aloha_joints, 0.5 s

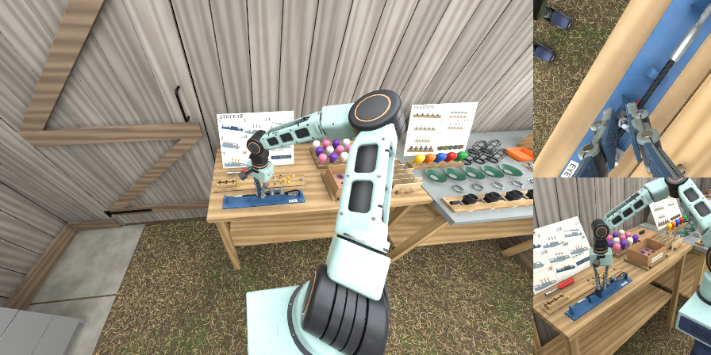R joints 32 59 61 105 -62 57 99, 511 93 82, 1 0 -100, 68 73 0, 14. Torso joints 438. Base. Camera -1 126 725, 68 -8 -73, -12 -99 0
[0.561, 1.027, 1.062, 1.827, -1.090, 1.003, 1.732, 0.10, 0.438, 0.000, 0.000, 0.000]

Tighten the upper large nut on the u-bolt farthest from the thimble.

[0.532, 0.999, 1.019, 1.817, -1.047, 0.972, 1.984, 0.06, 0.439, 0.000, 0.000, 0.000]
